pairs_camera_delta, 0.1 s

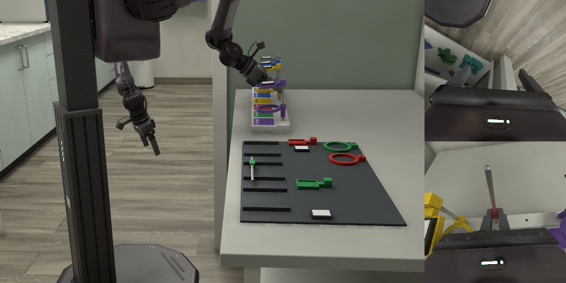R 235 -183 1714, 82 55 13, -8 33 -94, 13. L -243 24 1964, 27 85 45, -48 -28 83, 110. Base. Camera 1305, -1 -94 -33

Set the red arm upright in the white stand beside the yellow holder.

R: position x=+0 y=+5 z=+3 rotation rx=+0.1 ry=+0.0 rz=+0.0 grip=-13 | L: position x=+0 y=+0 z=+0 | base forward=+0 left=+0 turn_left=+0.0
